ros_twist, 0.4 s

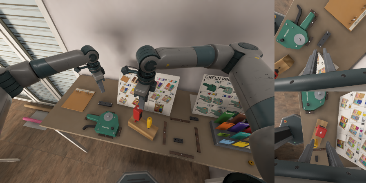R 464 -56 289, 1 1 -100, 90 -45 0, 40. L 654 199 200, 0 0 -100, 88 48 0, 19. Base. Camera 135 -4 763, 65 -4 -76, -6 -100 0

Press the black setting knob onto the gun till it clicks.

right_twist: {linear: {x: -0.006, y: -0.062, z: -0.056}, angular: {x: 0.00, y: 0.00, z: 0.00}}
right_gripper: {position: 0.040}
left_twist: {linear: {x: 0.000, y: -0.002, z: 0.000}, angular: {x: 0.00, y: 0.00, z: 0.00}}
left_gripper: {position: 0.019}
cmd_vel: {linear: {x: 0.000, y: 0.000}, angular: {z: 0.000}}
